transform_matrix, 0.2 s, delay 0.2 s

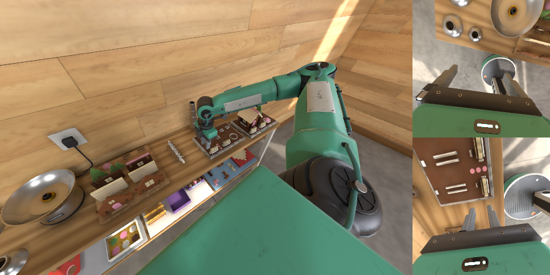R 469 -335 88, 0 0 -100, -100 6 0, 28. L 449 373 314, 0 0 -100, 0 -100 0, 110. Base. Camera 116 -52 597, 54 -44 -71, -63 -78 0
right matrix: -0.057 -0.998 0.002 0.469 -0.998 0.057 0.004 -0.335 -0.005 -0.002 -1.000 0.088; gripper: 0.028
left matrix: 1.000 0.000 -0.004 0.449 0.000 -1.000 0.000 0.373 -0.004 0.000 -1.000 0.314; gripper: 0.110
base: 0.000 0.000 0.000

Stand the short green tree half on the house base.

right matrix: -0.054 -0.999 0.001 0.513 -0.999 0.054 0.005 -0.246 -0.005 0.000 -1.000 0.100
left matrix: 1.000 0.000 -0.004 0.449 0.000 -1.000 -0.002 0.373 -0.004 0.002 -1.000 0.315
